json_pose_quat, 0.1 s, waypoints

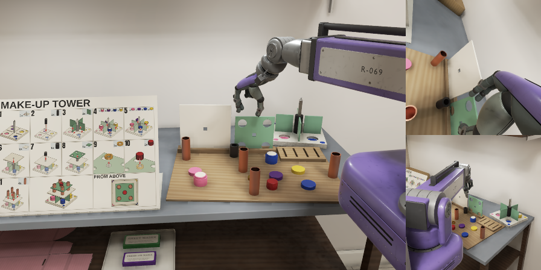R 619 239 182, 13 -14 -98, 77 63 1, 51, tips 15 15 122, 24 81 123, 6 81 123, -8 31 78, -18 32 70. Base. Camera -376 524 538, 91 -13 -39, -14 -99 -1
{"arm": {"position": [0.619, 0.239, 0.182], "rotation": [0.089, 0.427, 0.899, -0.035], "gripper": 0.051, "thumb": [0.015, 0.015, 0.122], "index": [0.024, 0.081, 0.123], "middle": [0.006, 0.081, 0.123], "ring": [-0.008, 0.031, 0.078], "little": [-0.018, 0.032, 0.070]}, "base": [0.000, 0.000, 0.000]}

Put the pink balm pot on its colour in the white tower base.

{"arm": {"position": [0.552, 0.340, 0.162], "rotation": [0.109, 0.414, 0.903, -0.044], "gripper": 0.052, "thumb": [0.015, 0.014, 0.122]}}
